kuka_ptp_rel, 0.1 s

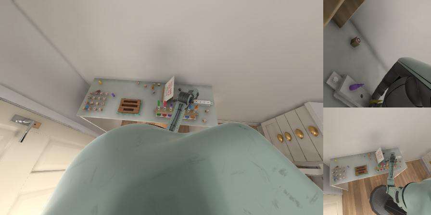R joints 57 6 109 -16 -69 -15, 335 -498 32, -26 -33 -90, 64 -76 9, 0, tips 19 42 148, 21 69 150, 8 53 87, -13 49 78. Torso joints 665. Base. Head -33 62. Camera 84 -35 775, 39 -25 -88, -54 -84 0

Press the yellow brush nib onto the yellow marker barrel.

PTP_REL {A1 0.00, A2 0.24, A3 0.39, A4 0.06, A5 -0.62, A6 -0.18}
SET_middle({middle_x 0.0, middle_y 0.1, middle_z -2.1})
SET_ring({ring_x 0.0, ring_y 0.1, ring_z -2.1})
